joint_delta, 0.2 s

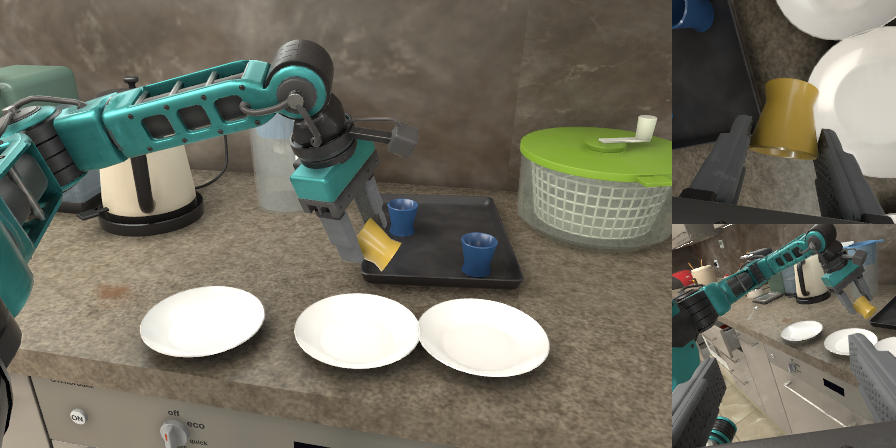R joints 47 21 -10 106 -60 88 -31, 377 -64 1172, -29 96 -7, 96 28 -4, 94. L joints 103 84 -86 113 -98 88 -28, 433 420 1028, 37 10 -92, -77 -52 -37, 49. Torso joints 163. Camera 179 -118 1318, 35 84 -42, 92 -39 -1

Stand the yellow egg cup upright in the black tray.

R501500500499501500500500 L518449467440448531428494
